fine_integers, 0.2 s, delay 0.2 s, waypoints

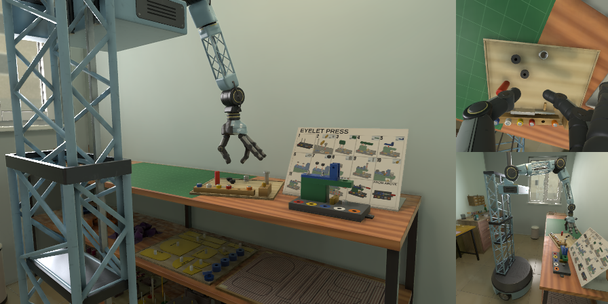R 710 164 124, 1 -4 -100, 42 -91 4, 42, tips 0 -34 176, 30 124 158, 0 32 178, -30 119 162. Base. Camera -396 -732 332, 76 64 -12, 65 -76 -1
71010,16445,12361,30295,6689,82,4243,0,-3409,17559,3034,12388,15765,0,3163,17794,-3034,11948,16164,0,0,0

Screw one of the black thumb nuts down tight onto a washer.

71422,18632,6952,30373,6266,155,4299,0,-3364,17569,3034,12529,15632,0,3211,17804,-3034,12487,15729,9,0,-9
